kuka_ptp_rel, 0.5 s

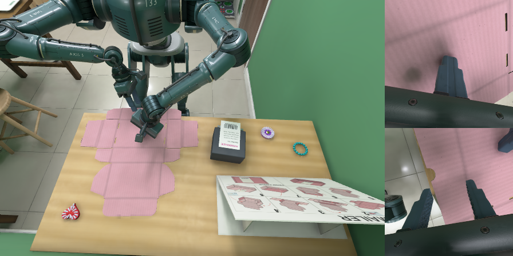R joints 99 27 -111 132 61 -67 22, 349 -29 46, 34 20 -92, 94 -1 35, 50. L joints 99 23 -118 92 110 -45 32, 478 15 17, 3 -38 -92, -46 -83 33, 0. Torso joints 267. Base. Camera 793 223 670, -48 -1 -88, -3 100 1

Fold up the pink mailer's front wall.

R: PTP_REL {A1 -0.87, A2 1.27, A3 -1.46, A4 1.71, A5 -3.28, A6 -0.08, A7 0.72}
L: PTP_REL {A1 0.11, A2 0.01, A3 -0.10, A4 0.47, A5 -0.32, A6 0.17, A7 0.54}
